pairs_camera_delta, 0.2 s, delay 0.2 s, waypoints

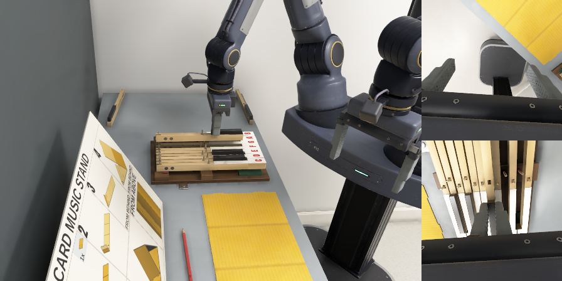R 14 -31 1084, -7 84 54, -13 -55 83, 10. L 274 48 679, -7 84 54, -68 -44 59, 110. Base. Camera 1444, 7 -84 -54

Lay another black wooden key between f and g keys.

R: position x=-1 y=+8 z=+4 rotation rx=+0.2 ry=+0.4 rz=+0.1 grip=-10 | L: position x=+0 y=+0 z=+0 rotation rx=-0.1 ry=+0.1 rz=-0.1 | base forward=+0 left=+0 turn_left=+0.0
